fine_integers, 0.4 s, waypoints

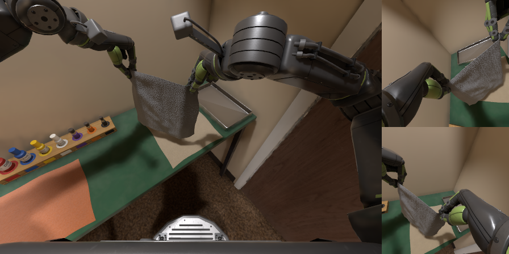R 441 -4 288, 14 40 -90, 99 -10 11, 0, tips 14 38 126, 24 50 126, 7 50 126, -10 42 56, -22 42 51. L 504 179 288, 9 -3 -100, -85 52 -10, 0, tips 14 -39 125, 24 -49 125, 6 -48 126, -10 -43 56, -22 -42 51. Base. Head 0 52. Camera 98 2 546, 62 0 -79, 0 -100 0
44056,-439,28819,-21178,-19556,-5738,0,1386,3796,12569,2424,4992,12564,678,5012,12640,-1000,4247,5616,-2170,4152,5094,50351,17926,28762,-15025,26793,-1104,0,1394,-3896,12505,2357,-4877,12523,610,-4784,12604,-993,-4313,5575,-2180,-4170,5076,0,0,0,8,9061

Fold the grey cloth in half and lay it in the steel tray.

44030,-464,28827,-21179,-19554,-5741,0,1583,5519,12006,2175,4255,12284,577,4332,12281,-1056,4200,5665,-2131,4153,5087,50330,17920,28777,-15016,26787,-1104,0,1617,-5328,12050,2181,-4260,12319,544,-4154,12249,-1031,-4271,5575,-2133,-4146,5096,1550,202,-2299,-14,9048
